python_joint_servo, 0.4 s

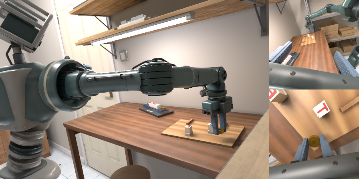R joints 79 92 -88 75 -88 82 -74, 334 -648 949, -1 -1 -100, 84 -55 -1, 29. L joints 54 32 -21 93 -55 89 -73, 445 104 1212, -23 -95 -20, -85 29 -43, 110. Torso joints 427. Base. Camera -405 -747 1266, 85 51 -17, 49 -86 -15
right.servo_j([1.376, 1.607, -1.536, 1.311, -1.532, 1.426, -1.286])
right.gripper.move(0.029)
left.servo_j([0.946, 0.565, -0.363, 1.615, -0.967, 1.545, -1.269])
left.gripper.move(0.110)
torso.move(0.427)
base.move(0.000, 0.000, 0.000)

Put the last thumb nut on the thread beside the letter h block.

right.servo_j([1.420, 1.531, -1.444, 1.372, -1.580, 1.550, -1.423])
right.gripper.move(0.020)
